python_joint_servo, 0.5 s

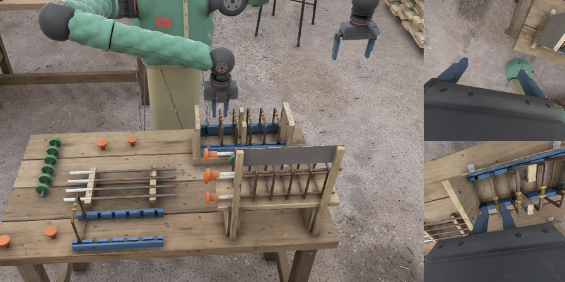R joints 111 16 -106 105 -74 75 -93, 666 126 195, 1 0 -100, 5 100 0, 27. L joints 12 105 0 114 109 -95 23, 555 606 329, 0 0 -100, 0 -100 0, 110. Torso joints 611. Base. Camera 1837 -66 1154, -73 10 -68, 13 99 2
right.servo_j([1.938, 0.286, -1.849, 1.838, -1.284, 1.313, -1.620])
right.gripper.move(0.027)
left.servo_j([0.214, 1.837, 0.003, 1.992, 1.896, -1.658, 0.407])
left.gripper.move(0.110)
torso.move(0.611)
base.move(0.000, 0.000, 0.000)

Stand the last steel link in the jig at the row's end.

right.servo_j([1.943, 0.385, -1.853, 1.755, -1.265, 1.370, -1.797])
right.gripper.move(0.032)
left.servo_j([0.213, 1.837, 0.004, 1.991, 1.896, -1.658, 0.406])
